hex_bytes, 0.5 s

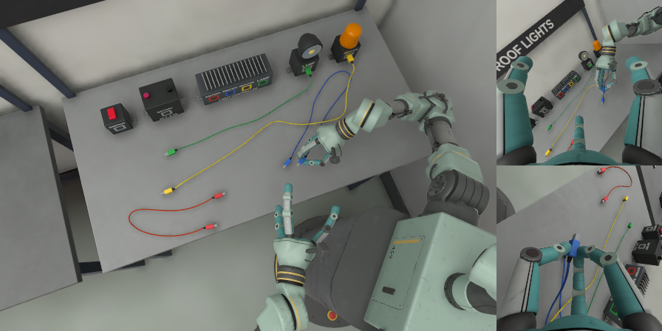R 189 1003 295, -65 71 -29, -62 -27 74, 6, tips 0 -22 146, 5 1 146, -5 2 146. L 135 767 108, 19 20 96, 98 1 -20, 142, tips 0 82 147, 71 -41 147, -71 -41 147. Base. Camera 1129, 2 97 25, 100 -2 0

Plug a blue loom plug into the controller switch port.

7F27FB7F1800800800D8880080080080080080080080080080781480E8008008000008008008008008008008008008008D190C7AA
